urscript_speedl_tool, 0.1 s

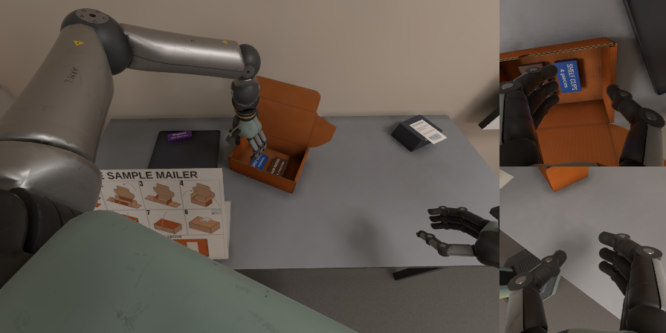R 442 513 182, -46 67 58, 79 0 62, 44, tips 0 -31 145, 23 30 147, 0 30 146, -23 30 146. L -11 577 497, 1 100 1, -79 0 61, 66, tips 0 42 145, 23 -41 146, 0 -41 146, -23 -41 147. Base. Head 24 54. Camera 692, 0 81 58, 100 0 0

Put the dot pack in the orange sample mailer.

speedl(in_tool([0.003, -0.002, 0.001, 0.00, 0.00, 0.00]), a=5) # right
rq_move(165) # right
set_thumb([0.000, 0.000, 0.000]) # right
set_index([0.000, 0.000, 0.000]) # right
set_middle([0.000, 0.000, 0.000]) # right
set_ring([0.000, 0.000, 0.000]) # right
speedl(in_tool([0.205, 0.119, 0.017, -0.01, -0.01, 0.99]), a=5) # left
rq_move(114) # left
set_thumb([0.000, 0.000, 0.000]) # left
set_index([0.000, 0.000, 0.000]) # left
set_middle([0.000, 0.000, 0.000]) # left
set_ring([0.000, 0.000, 0.000]) # left
set_base([0.000, 0.000, 0.00])
set_head([0.00, 0.00])
